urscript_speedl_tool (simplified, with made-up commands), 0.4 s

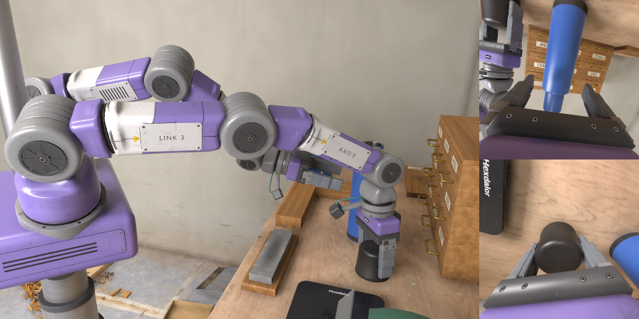R 295 499 732, 7 100 2, -19 0 98, 73. L 241 367 902, 95 20 -22, 23 0 97, 94. Camera 530, 0 33 94, 100 1 0

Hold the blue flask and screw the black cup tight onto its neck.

right: speedl(in_tool([0.009, 0.007, -0.147, -0.01, 0.01, -0.42]), a=5)
right: rq_move(83)
left: speedl(in_tool([0.011, -0.005, 0.116, 0.00, 0.00, 0.00]), a=5)
left: rq_move(0)
